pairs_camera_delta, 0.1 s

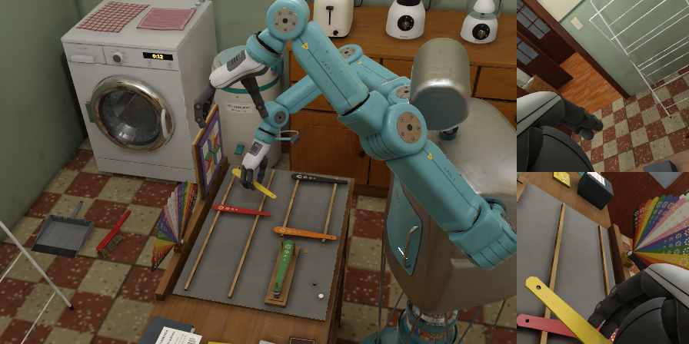R -9 34 1726, 2 78 63, -69 47 -55, 18, tips 15 31 124, 23 64 125, 6 64 125. L -48 -108 1065, 4 77 63, 99 -11 7, 96, tips 15 12 123, 21 -106 124, 4 -106 125. Base. Camera 1225, -4 -77 -63

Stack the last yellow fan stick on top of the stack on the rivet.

R: position x=+8 y=+18 z=-23 rotation rx=+0.3 ry=+8.4 rz=+7.1 grip=-15 thumb thumb_x=+0 thumb_y=+4 thumb_z=-1 index index_x=+1 index_y=-2 index_z=-1 middle middle_x=+0 middle_y=-2 middle_z=-1 | L: position x=+0 y=+0 z=+0 | base forward=+0 left=+0 turn_left=+0.0
